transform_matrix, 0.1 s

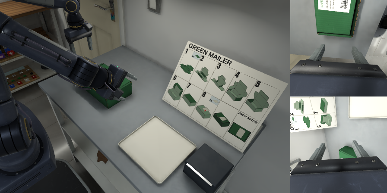R 466 -266 198, 71 1 -71, -71 -1 -71, 80. L 503 105 186, 1 0 -100, -100 -1 -1, 80. Base. Camera 89 -736 711, 52 52 -68, 71 -70 1
right matrix: 0.012 -0.707 0.707 0.466 -1.000 -0.010 0.007 -0.266 0.003 -0.707 -0.707 0.198; gripper: 0.080
left matrix: 0.010 -1.000 0.006 0.503 -1.000 -0.010 -0.003 0.105 0.003 -0.006 -1.000 0.186; gripper: 0.080
base: 0.000 0.000 0.000

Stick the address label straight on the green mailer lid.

right matrix: 0.011 -0.707 0.707 0.467 -1.000 -0.010 0.006 -0.265 0.003 -0.708 -0.707 0.197
left matrix: 0.010 -1.000 0.003 0.504 -1.000 -0.010 0.002 0.116 -0.002 -0.003 -1.000 0.192
